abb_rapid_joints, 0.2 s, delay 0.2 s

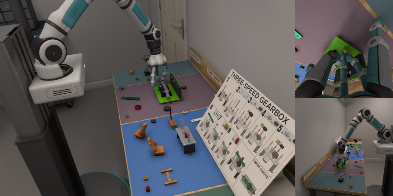R joints -27 44 102 -18 38 59, 547 192 61, 5 -19 -98, 95 -29 11, 1, tips 0 -7 145, 101 -33 139, 10 8 147, -4 5 146, -98 -32 141. Torso joints 772. Base. Camera 313 -1048 709, 10 85 -52, 98 -18 -11
MoveAbsJ [-26.8,43.7,101.8,-18.2,38.2,59.1], vmax, fine, tool0;
g_MoveTo 1.2;
Set_thumb [0.0,-6.9,145.5];
Set_index [101.2,-32.6,139.1];
Set_middle [9.8,7.5,146.5];
Set_ring [-4.2,4.9,145.6];
Set_little [-98.0,-32.0,140.7];
Set_torso [771.6];
Set_base [0.0,0.0,0.0];

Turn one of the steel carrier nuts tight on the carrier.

MoveAbsJ [-26.8,45.6,101.1,-18.5,36.7,65.8], vmax, fine, tool0;
g_MoveTo 2.7;
Set_thumb [0.0,10.6,134.0];
Set_index [101.8,-33.2,138.1];
Set_middle [-5.1,-7.2,135.1];
Set_ring [4.9,-6.7,135.9];
Set_little [-92.6,-30.4,143.6];
Set_torso [770.0];
Set_base [0.1,0.1,0.0];
